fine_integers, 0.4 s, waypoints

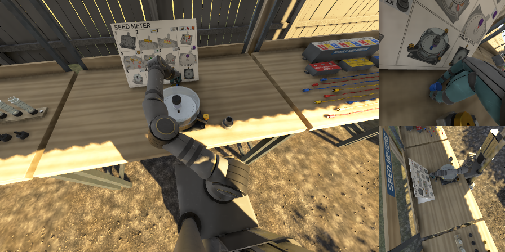R 609 118 17, 3 -3 -100, 65 -76 4, 9, tips 12 24 105, 13 55 106, 5 36 63. Base. Head -10 58. Camera 8 148 520, 52 -9 -85, -17 -98 0
60879,11784,1688,29149,10744,217,894,1249,2389,10479,1284,5461,10571,509,3625,6273,0,0,0,-1745,10140

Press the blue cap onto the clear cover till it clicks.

60885,11789,1706,29150,10747,220,0,1339,3185,10309,1419,4542,10363,509,3625,6124,10,10,1,-1740,10135
